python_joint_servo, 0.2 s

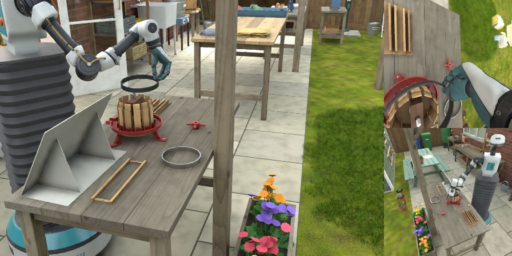R joints 20 32 102 22 -107 1, 422 -433 1016, -40 -17 -90, 91 -8 -40, 0, tips 17 38 124, 24 53 125, 3 51 124, -13 49 122, -28 51 109. Torso joints 461. Base. Camera -447 -1907 1509, 54 74 -40, 81 -59 -1
arm.servo_j([0.341, 0.558, 1.775, 0.381, -1.869, 0.014])
arm.gripper.move(0.000)
arm.move_thumb(0.017, 0.038, 0.124)
arm.move_index(0.024, 0.053, 0.125)
arm.move_middle(0.003, 0.051, 0.124)
arm.move_ring(-0.013, 0.049, 0.122)
arm.move_little(-0.028, 0.051, 0.109)
torso.move(0.461)
base.move(0.000, 0.000, 0.000)

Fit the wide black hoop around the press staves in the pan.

arm.servo_j([0.360, 0.542, 1.751, 0.362, -1.877, -0.004])
arm.move_thumb(0.016, 0.067, 0.110)
arm.move_index(0.020, 0.037, 0.117)
arm.move_middle(0.004, 0.045, 0.121)
arm.move_ring(-0.013, 0.049, 0.121)
base.move(-0.018, -0.002, -0.046)
